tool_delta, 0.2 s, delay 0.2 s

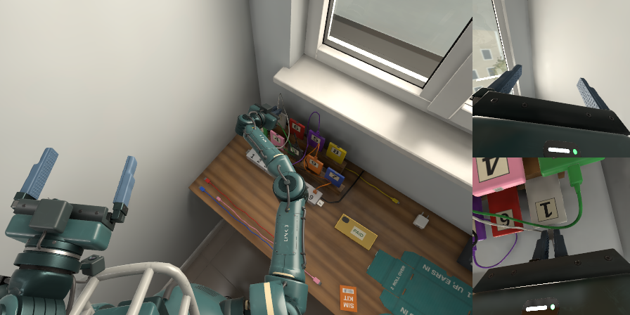R 18 923 623, 54 56 62, -75 0 66, 11. L -273 339 167, 6 11 99, -97 -21 9, 110. Base. Camera 1142, -14 90 42, 99 15 0

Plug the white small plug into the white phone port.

R498501498501500499489 B500500500
